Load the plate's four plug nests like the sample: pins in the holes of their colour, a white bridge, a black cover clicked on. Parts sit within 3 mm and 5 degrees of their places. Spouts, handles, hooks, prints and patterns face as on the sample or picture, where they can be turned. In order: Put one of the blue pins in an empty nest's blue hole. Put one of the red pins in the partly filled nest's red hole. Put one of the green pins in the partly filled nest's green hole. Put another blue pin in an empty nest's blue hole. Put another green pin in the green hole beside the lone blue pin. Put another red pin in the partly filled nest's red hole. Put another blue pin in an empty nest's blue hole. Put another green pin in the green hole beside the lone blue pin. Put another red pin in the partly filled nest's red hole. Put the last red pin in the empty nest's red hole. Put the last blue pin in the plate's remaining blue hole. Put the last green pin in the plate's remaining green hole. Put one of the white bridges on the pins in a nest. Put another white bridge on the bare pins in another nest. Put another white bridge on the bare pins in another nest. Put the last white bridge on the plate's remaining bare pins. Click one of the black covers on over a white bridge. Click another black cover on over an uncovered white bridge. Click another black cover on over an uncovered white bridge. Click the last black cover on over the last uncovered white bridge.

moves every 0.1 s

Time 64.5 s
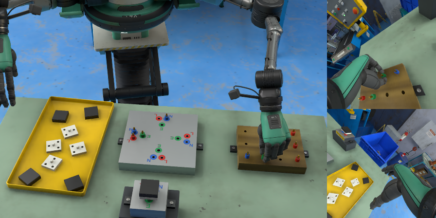C543 R402680470500600499515500401096t515488623i521606624m504606625r487607622l472604602e354674554 L576738463500600500483500599004t515467624i516440626m506457574r490460566l478461559e584682570

Lt500499499i500503499
Lt501495498i501506497m500500499r500500499l501500499
Lt501490497i501510496m500500497r500500497l501500497
Lt501488496i502511496
Li502510497m500500497r500500497
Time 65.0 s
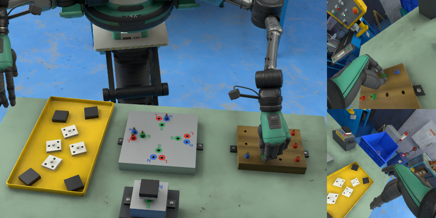C543 R402680470500600500515500401096t515488623i521606624m504606625r487607622l472604602e354674554 L576738463500600500483500599002t515466624i516442625m506456572r490460564l479461557e584682570

L500494501m500500497r500500497l501500498
L500487501m500500497l501500498
L500479500t501490497i501511496m500500497r500500497l500500498
L499476501m500500497r500500497l500500498
L493473503
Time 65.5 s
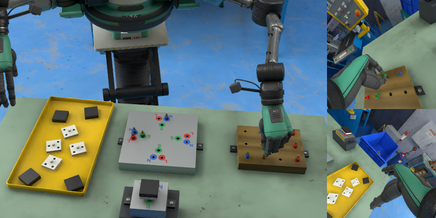C543 R402680470500600499515500401096t515488623i521606624m504606625r487607622l472604602e354674554 L576731463500600500483500599002t515466624i516442625m506456568r490460560l479461554e584680570

L485472507501499500500m500500497r500499497l500499498
L470477514501498499500
L457485520500497499500m500500497l500499498e504490506
L450493524500496500500
L449497524500496500500m500499498r500499499l500499499
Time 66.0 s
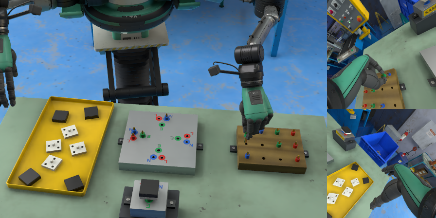C543 R402680470500600500515500401096t515488623i521606624m504606625r487607622l472604602e354674554 L559722470500600500479500598002t515466624i516442625m506456564r490459557l478459551e586676572

L449499523501497500500
L448500523501497500500
L448500524500497500500r499498499e492496489
L448499524500496500500e490494487
L448499524500496501500
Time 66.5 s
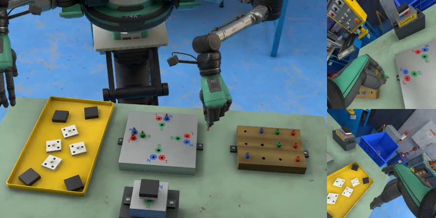C543 R402680470500600500515500401096t515488623i521606624m504606625r487607622l472604602e354674554 L532721481500600500473500596002t515466624i516442625m506455563r490457556l478459551e583674568

L448500524500497501500
L449501523500497500500
L451502522501497500500e477497476
L457508519501497500500e479499479
L465514516e480503482
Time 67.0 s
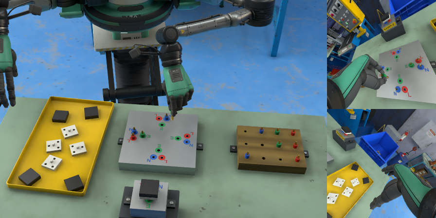C543 R402681470500600500515500401096t515488623i521606624m504606625r487607622l472604602e354674554 L507723492500600501468499595002t515466624i516442625m506455563r490457556l478459551e573674557

L478515510500499500500
L490515505
L498509502
L500504500500500501500
hold
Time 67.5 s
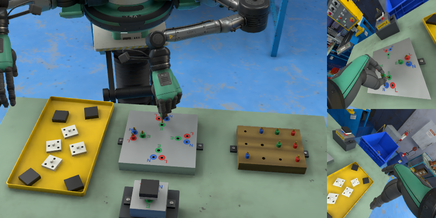C543 R402680470500600499515500401096t515488623i521606624m504606625r487607622l472604602e354674554 L501729495500600501467499594002t515466624i516442625m506455563r490457556l478459551e569676554

hold
hold
L500500500
L499502500499500499500
L499504500
L499505500
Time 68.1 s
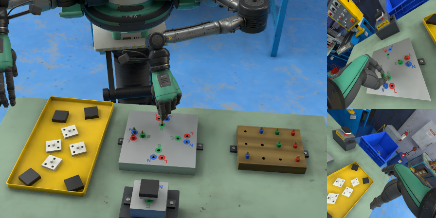C543 R402680470500600499515500401096t515488623i521606624m504606625r487607622l472604602e354674554 L501730494501600500467500594002t515466624i516442625m506455563r490457556l478459551e569677554

L500505500
L500506500
L500506500
L500506500
L500505501
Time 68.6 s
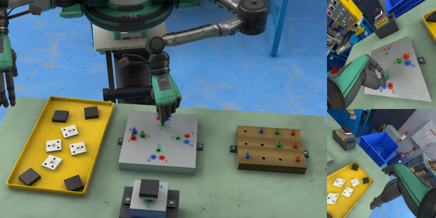C543 R402680470500600499515500401096t515488623i521606624m504606625r487607622l472604602e354674554 L501733494501600500467500594002t515466624i516442625m506455563r490457556l478459551e569678554

L500505501
L500506501
L500506500
L500506500
L500505500
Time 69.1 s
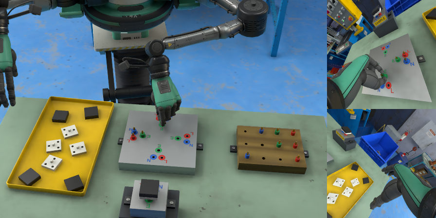C543 R402680470500600499515500401096t515488623i521606624m504606625r487607622l472604602e354674554 L501736495501600500467500594002t515466624i516442625m506455563r490457556l478459551e569680554

L500505501
hold
hold
hold
L499499500t501493498i501507498
Lt500498500i500502500
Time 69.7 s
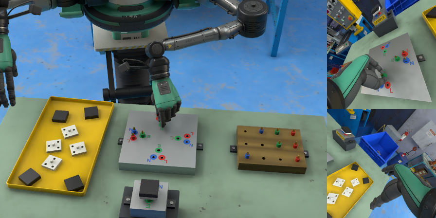C543 R402680470500600499515500401096t515488623i521606624m504606625r487607622l472604602e354674554 L501737495501600500467500594002t515466624i516442625m506455563r490457556l478459551e569680554

L500498500t500501500i500499500
L500497500t500502500i500499500
L500492500i500498499
L501487500t500502500i499498500e502491501
L506478499t500503500i499496500
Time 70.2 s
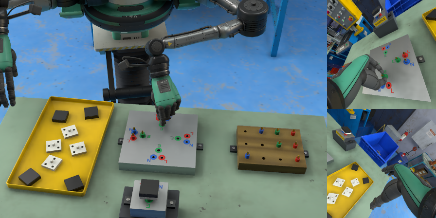C543 R402680470500600500515500401096t515488623i521606624m504606625r487607622l472604602e354674554 L501734495501600500467500594006t515468624i516439625m506455563r490457556l478459551e569679554

L514472498i499496500m500500502r500501502l500501501
L529474494500501500500m500500504r501503503l501503503
L543483491500502500500i500498500m500500505r500502506l501502505
L553491488500503500500t500501500m500503506r500501504e530497531
L555497488501503500500m500501506r500500503e527498531
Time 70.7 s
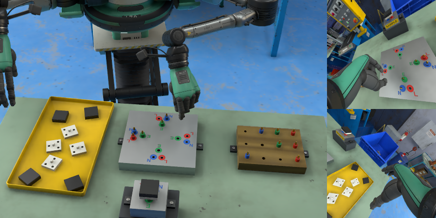C543 R402680470500600499515500401096t515488623i521606624m504606625r487607622l472604602e354674554 L517724491500600500469500595011t515471624i515435625m507456568r490460561l479461555e579675564

L555499488501503500500m500500505r500500502l500500502e523500530
L553500488500503500500r500500502e520502529
L554499488m500500502r500500502l500500502
L554501488500502500500m500500502r500500502
L554501488500503500500r500500502l501500502
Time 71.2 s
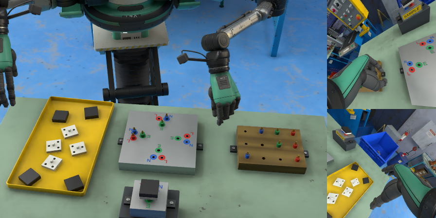C543 R402680470500600499515500401096t515488623i521606624m504606625r487607622l472604602e354674554 L545724486500600500474500596011t514471624i515435625m507457573r490460564l478461558e589676578

L554500488500503500500r500500502
L554499488500503499500
L554500488
L554500488500502500500e503498507
L554500488500503500500
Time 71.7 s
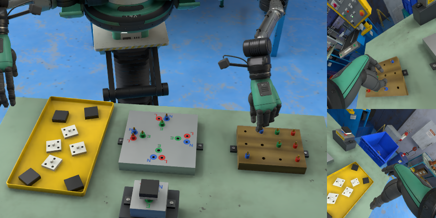C543 R402680470500600499515500401096t515488623i521606624m504606625r487607622l472604602e354674554 L573724480500600501478499598011t514471624i515435625m507456574r490460566l479461559e592677584

L553500487500503500500
L551503488500503500500
L546509490
L539515491499502500500
L525521494
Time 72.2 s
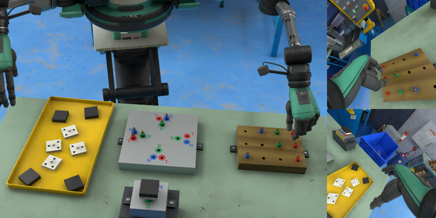C543 R402680470500600499515499401096t515488623i521606624m504606625r487607622l472604602e354674554 L598727475500600501482499598011t514471624i515435625m507456574r490460566l479461559e591678582

L511524498
L502522500
L500516500500500500500
L500509500
hold
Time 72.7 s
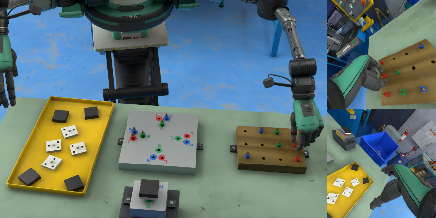C543 R402680470500600499515500401096t515488623i521606624m504606625r487607622l472604602e354674554 L601737474500600500483500599011t514471624i515435625m507456574r490460566l479461559e590682581

L500501500
hold
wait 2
L500501501
L500502501t500498500i500503500
Lt500496500i500505500
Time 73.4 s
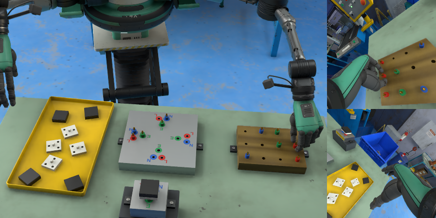C543 R402680470500600499515500401096t515488623i521606624m504606625r487607622l472604602e354674554 L601738474500600500483500599011t515471624i515435626m507456574r490460566l479461559e590682581

Li500505500
Lt501496500i501506500
Lt501497500i501506500
Lt500497501i501506500
Lt500501500i500502499
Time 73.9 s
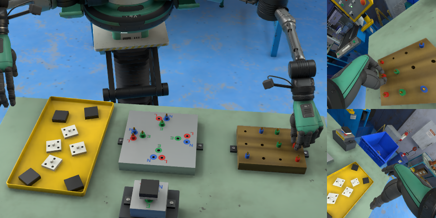C543 R402680470500600499515500401096t515488623i521606624m504606625r487607622l472604602e354674554 L601738474500600500483500599003t515467624i516442626m507456574r490460566l479461559e590682581

Lt500496499i501506498m500500499
Lt501491497i502509496m500500497r500500497l500500498
Lt501488496i502511496
L500499501m500500497r500500497l501500497
L500494501i501511496m500500497r500500497l501499497
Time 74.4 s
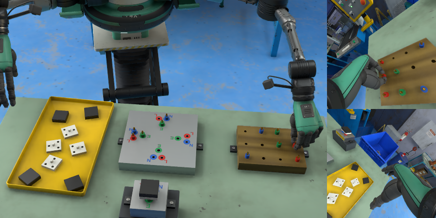C543 R402680470500600500515500401096t515488623i521606624m504606625r487607622l472604602e354674554 L601738474500600500483500599001t515465624i517443625m507456571r490460563l479461557e590682581

L500487500m500500497e500493501
L500480500m500500497r500500497l500500498e501491501
L498475501500501500500m500500497r500500497l500500498e501491501
L488474505500503500500
L475472507500505500500m500500497r500499497l500499498
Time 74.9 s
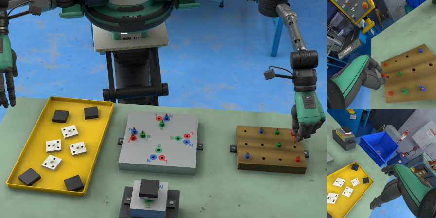C543 R402680470500600499515500401096t515488623i521606624m504606625r487607622l472604602e354674554 L599728475500600500484500599001t515465624i516443625m507456567r490460559l479460554e591678583

L461482512501507500500
L452489514500509500500m500500497l500499498
L447496515500511500500
L447499516500511500500m500499498r499499499l500499499
L447500516501511501500e501497503
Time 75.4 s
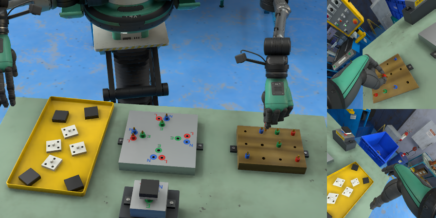C543 R402680470500600500515500401096t515488623i521606624m504606625r487607622l472604602e354674554 L575723481500600500500500600001t515465624i516443625m507456563r490459557l478459551e593677587

L447499516501511501500
L446499516500511500500
L446500516500511500500
L447500516500511501500
L447500516500510501500
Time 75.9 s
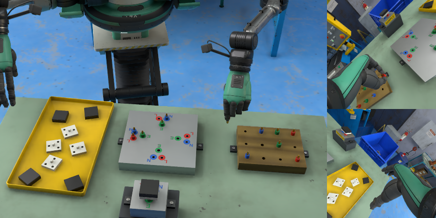C543 R402680470500600500515500401096t515488623i521606624m504606625r487607622l472604602e354674554 L548723489500600500520500598001t515465624i516443625m507455563r490458556l478458551e593677586

L447500516500510500500e494497486
L446499516500511500500e493496484
L446499515500511500500e491497481
L447500515500511501500e489499479
L448501515501510501500e488499478
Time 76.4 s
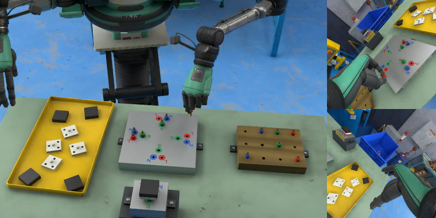C543 R402680470500600499515500401096t515488623i521606624m504606625r487607622l472604602e354674554 L520723496500600500537500593001t515465624i516443625m507455563r490458556l478458551e589676578

L449502515500510501500e485500476
L455507513500509500500e486502478
L463514512500508500500e488505482
L478516507
L490514503500502501500
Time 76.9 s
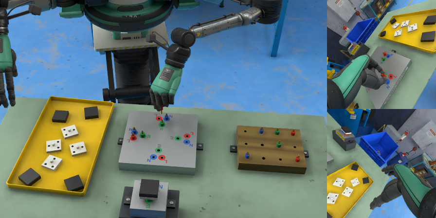C543 R401680470500600500515500401096t515488623i521606624m504606625r487607622l472604602e354674554 L499728501500600501550499587001t515465624i516443625m507455563r490458556l478458551e582677568

L498508501
L501503500
hold
L500500500
hold
hold
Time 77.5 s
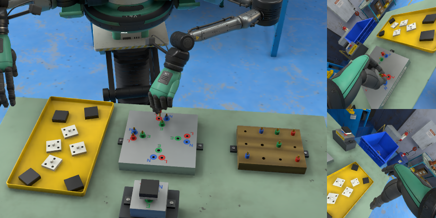C543 R402680470500600499515500401096t515488623i521606624m504606625r487607622l472604602e354674554 L499730502500600501551499586001t515465624i516443625m507455563r490458556l478458551e582678568

L500501500
L498503500t503489497r500499499
L498504500
L499505500
L500506500
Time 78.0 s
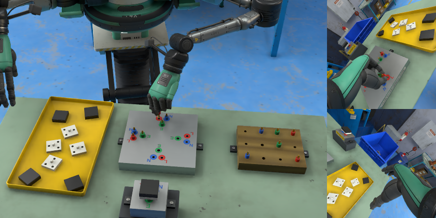C543 R402680470500600499515500401096t515488623i521606624m504606625r487607622l472604602e354674554 L498732501500600501551499586001t516465624i516443625m507455563r490457556l478458551e582679567

L500506500
L500505500
L500505500t501489497
L500506500
L500506500
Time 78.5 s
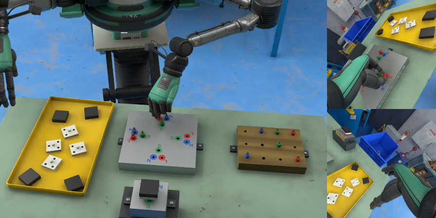C543 R402680470500600499515500401096t515488623i521606624m504606625r487607622l472604602e354674554 L498735501500600501551499586001t516465624i516443625m507455563r490457556l478458551e582680567

L500506500
L500505500
hold
hold
hold
Lt500492498i501508498
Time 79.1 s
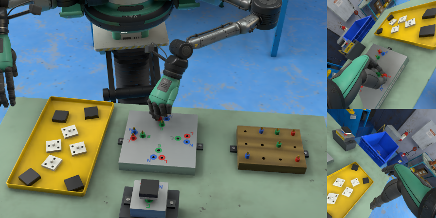C543 R402680470500600499515500401096t515488623i521606624m504606625r487607622l472604602e354674554 L498737501500600501551499586001t516465624i516443625m507455563r490457556l478458551e582681567

L500499500t500498499i500502499
L500498500t500501500i500499500
L500497500t501502500
L500492501t501502500i500498500
L501485500t500502500i499498500
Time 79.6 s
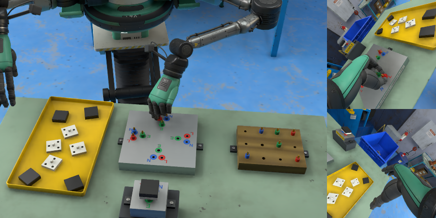C543 R402680470500600499515500401096t515488623i521606624m504606625r487607622l472604602e354674554 L498736501500600501551499586005t516468624i516441626m507455563r490457556l478458551e582681567

L508476496500498500500t500505500i499494500m500500502r500501502l500501501
L516472491500495499500t499503500i499494500m500502504r500501504l500501504e506486506
L530476482499490500500m500501508r500502507l500501503e506488509
L542486475500487500500m499500505l501501505e508493512
L550494470500485500500m499500502r500500503
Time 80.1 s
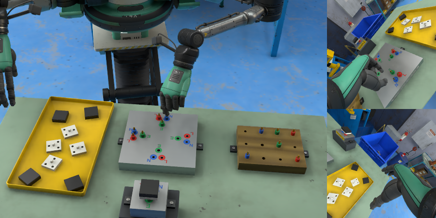C543 R401680470500600499515499401096t515488623i521606624m504606625r487607622l472604602e354674554 L509725495500600500540500592011t515471624i515435626m507456570r490459562l478460555e585676571

L551499470500484500500m500500502r500500502l500500503
L551500469500484500500m500500502r500500502l500500502
L551500469500484499500r500500502
L550500469500484499500m500500502r500500502
L550499470500484500500m500500502l501500501e499498498
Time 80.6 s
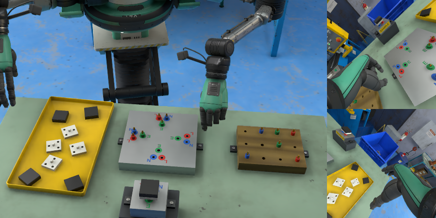C543 R402680470500600499515500401096t515488623i521606624m504606625r487607622l472604602e354674554 L536725480500600501513499599011t515471624i515435626m506456572r490459565l478460558e586677574

L550500470500484500500m500500502e498497497
L549501470499485499500m500500502
L545506472499486499500l500501501
L539513476500488500500
L526521484500491500500
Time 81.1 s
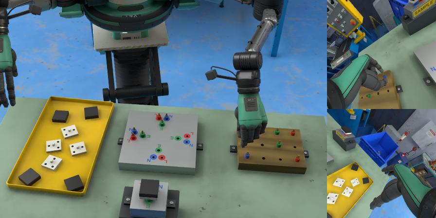C543 R402680470500600499515499401096t515488623i521606624m504606625r487607622l472604602e354674554 L560727466500600501487499599011t515471624i515435626m507457574r490459566l479461560e584677570

L513526491
L504525497
L501519500
L499510501
hold
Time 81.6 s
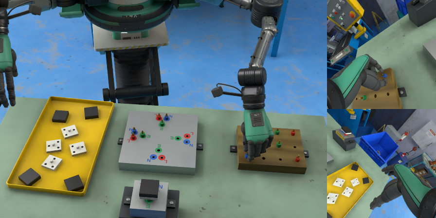C543 R402680470500600499515500401096t515488623i521606624m504606625r487607622l472604602e354674554 L564737464500600501484499599011t515471624i515435626m507456574r490459566l478461560e583681569

L500500500
hold
L500500500
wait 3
L500501500
Lt500498500i501503500
L500501500t500495500i501506500
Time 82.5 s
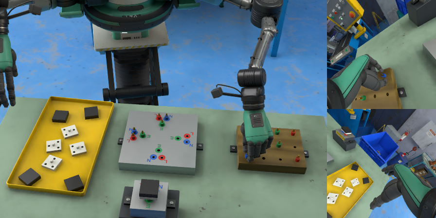C543 R402680470500600499515500401096t515488623i521606624m504606625r487607622l472604602e354674554 L564738464500600501484499599010t515471624i515435626m507456574r490459566l478461560e583682569

hold
Lt500496500i500506500
Lt500496500i500506500
Lt500496500i501506500
Lt500498499i501503499
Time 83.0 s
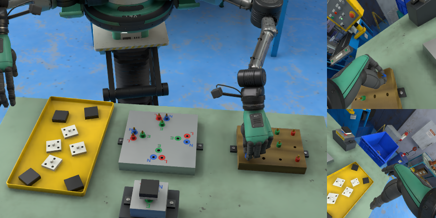C543 R402680470500600499515500401096t515488623i521606624m504606625r487607622l472604602e354674554 L564738464500600500484500599002t515466625i516442626m507456574r490459566l478461560e583682568

Lt500494498i501507497m500500498r500500499l500500498
Lt501489496i502510495m500500497r500500497l501500497
Li501511496m500500497
L500499501t502488496i502511496m500500497r500500497l501499497
L500494501t501489497m500500497r500500497
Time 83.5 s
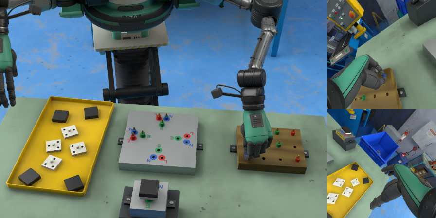C543 R402680470500600499515500401096t515488623i521606624m504606625r487607622l472604602e354674554 L564738464500600501484499599000t515465624i516443625m507456571r490459563l479461557e583682569

L500488500m500500497l501499498
L500481500m500500497r500500497l500500498e501490500
L498477501
L489473500m500500497r500499497l500500498
L477474500
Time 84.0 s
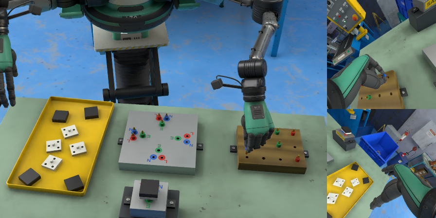C543 R402680470500600500515500401096t515488623i521606624m504606625r487607622l472604602e354674553 L562729464500600500484500599001t515465624i517443625m507456567r490459559l479460554e583678568

L462480500500501500500m500500497r500499498l500499498
L452489500500502500500
L446495499500502500500e484495482
L446498499500502500500t502489496m500499498r500499499l500499499e482495481
L446499500500502500500e480496480
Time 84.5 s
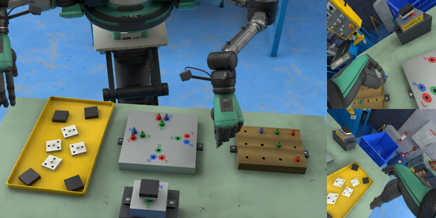C543 R402680470500600499515499401096t515488623i521606624m504606625r487607622l472604602e354674554 L539723463500600500486500599001t515465624i517443625m507456564r490458557l478459552e577675561

L446501500500502500500e478499479
L445500500500502500500e476498479
L446500500500502500500e474498480
L447500500500502500500e472499481
L449502500500502501500e472500482
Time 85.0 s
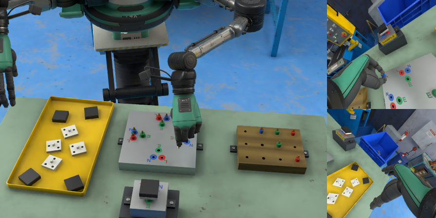C543 R402680470500600499515500401096t515488623i521606624m504606625r487607622l472604602e354674554 L511723462500600501490499599001t515465624i517443625m507455562r490458556l478458551e564674551

L456509500500502501500
L464515500
L479515499
L491514500
L499508500
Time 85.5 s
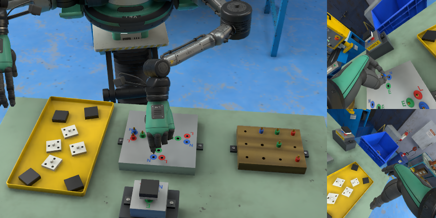C543 R401680470500600500515500401096t515488623i521606624m504606625r487607622l472604602e354674553 L496729461500600501492499600001t515465624i517443625m507455562r490458556l478458551e555677545

hold
hold
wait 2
L500500500499500499500
L500502500498500498500
L500504500498500497500
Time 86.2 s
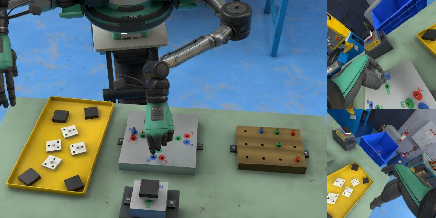C543 R402680470500600499515500401096t515488623i521606624m504606625r487607622l472604602e354674553 L496731461501600499492501600001t515465624i517443625m507455562r490458556l478458551e555677545

L500505500
L500505500t502490497r499499499
L500505500
L500506500
L500506501
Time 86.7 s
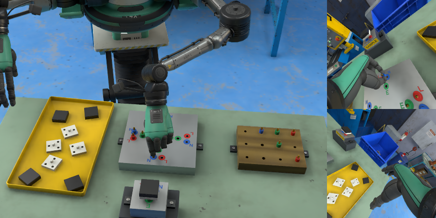C543 R402680470500600499515500401096t515488623i521606624m504606625r487607622l472604602e354674553 L496734461503600499492502600001t516465624i517443625m507455562r490457556l478458551e554679545

L500506501
L499505500
L499506500
L500505500
L500503501
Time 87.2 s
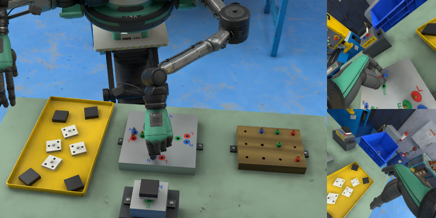C543 R402680470500600499515500401096t515488623i521606624m504606625r487607622l472604602e354674553 L496737461503600499492501600001t516465624i517443625m507455562r490457556l478458551e554680545

L500501500
hold
hold
L500499500t502491498i501509497
Lt501497499i500503499
